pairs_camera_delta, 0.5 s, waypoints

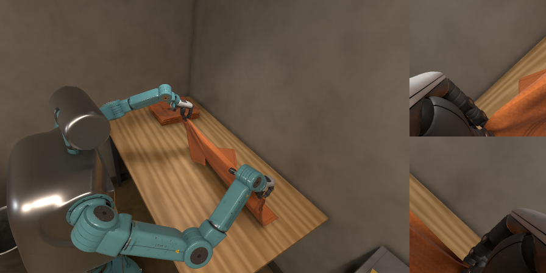R 231 234 939, 3 76 65, 85 -36 39, 0, tips 15 34 125, 21 50 125, 5 50 125. L -99 -103 1341, 2 76 65, -84 37 -39, 0, tips 16 -35 125, 22 -50 126, 2 -50 126. Base. Camera 1788, 10 -80 -59

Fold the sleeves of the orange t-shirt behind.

R: position x=-33 y=+33 z=+1 rotation rx=+0.9 ry=+0.7 rz=-0.9 grip=+1 thumb thumb_x=+5 thumb_y=+39 thumb_z=-20 index index_x=-4 index_y=-27 index_z=-15 middle middle_x=+0 middle_y=-11 middle_z=-6 | L: position x=-32 y=+34 z=+1 rotation rx=+1.0 ry=+1.1 rz=-0.6 thumb thumb_x=+4 thumb_y=-41 thumb_z=-21 index index_x=-4 index_y=+27 index_z=-14 middle middle_x=+4 middle_y=+12 middle_z=-8 | base forward=+0 left=+0 turn_left=+0.0
